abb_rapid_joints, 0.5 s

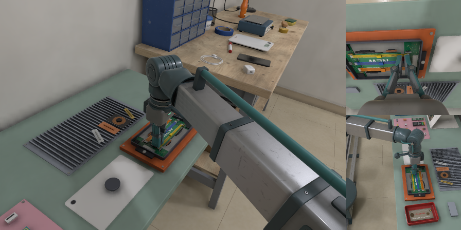R joints 28 94 120 120 0 -94 -28, 670 -323 32, 0 0 -100, -1 100 0, 5. Torso joints 526. Camera 403 129 509, 37 -72 -58, -85 -51 10
MoveAbsJ [27.5,93.7,120.4,120.4,0.1,-93.6,-27.9], vmax, fine, tool0;
g_MoveTo 4.8;
Set_torso [526.5];

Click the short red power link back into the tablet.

MoveAbsJ [27.5,93.8,120.7,120.7,-0.1,-93.9,-27.8], vmax, fine, tool0;
g_MoveTo 16.0;
